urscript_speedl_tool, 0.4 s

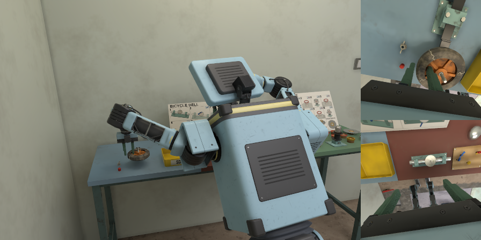R 232 421 1374, 0 100 0, 95 0 31, 110. L -308 587 1326, 0 100 1, 98 -1 20, 31. Base. Camera 669, -1 29 96, 100 4 0

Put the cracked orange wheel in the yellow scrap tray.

speedl(in_tool([0.000, 0.000, 0.000, 0.00, 0.00, 0.00]), a=5) # right
rq_move(0) # right
speedl(in_tool([0.000, 0.001, 0.002, 0.00, 0.00, 0.00]), a=5) # left
rq_move(227) # left
set_base([0.000, 0.000, 0.000])
